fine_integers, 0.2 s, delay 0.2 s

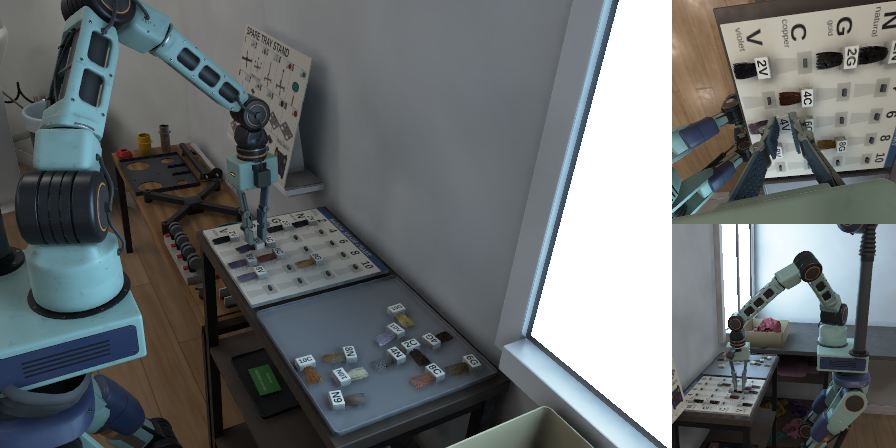R 428 251 68, 0 -7 -100, 99 13 -1, 20. Base. Camera -31 -864 760, 45 75 -48, 87 -49 5
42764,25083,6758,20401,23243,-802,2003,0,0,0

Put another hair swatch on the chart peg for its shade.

40627,28485,5952,22077,21713,-962,22,1,13,0
